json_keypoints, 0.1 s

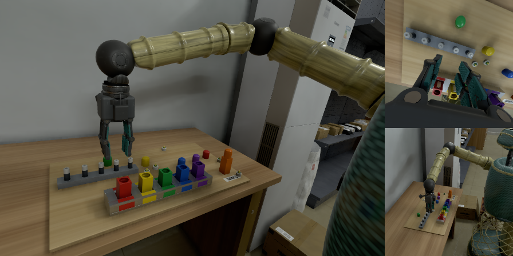R 647 263 115, -1 -1 -100, -11 -99 1, 40. Camera 162 448 355, 69 -65 -30, -65 -75 13
{"arm": {"points": [648.1, 263.9, 235.4, 649.9, 293.0, 115.2, 643.4, 232.9, 115.8]}}

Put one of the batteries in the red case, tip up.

{"arm": {"points": [674.3, 305.5, 230.2, 677.4, 335.1, 110.1, 670.8, 275.0, 110.4]}}
